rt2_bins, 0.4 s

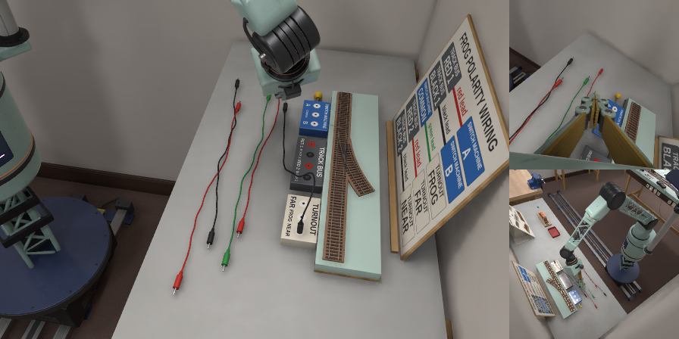R 586 604 954, -40 48 -78, 54 81 22, 0. Base. Camera 1155 -53 1595, -49 48 -73, 70 72 0

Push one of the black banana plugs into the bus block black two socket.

0 123 135 128 134 156 108 220 128 128 128
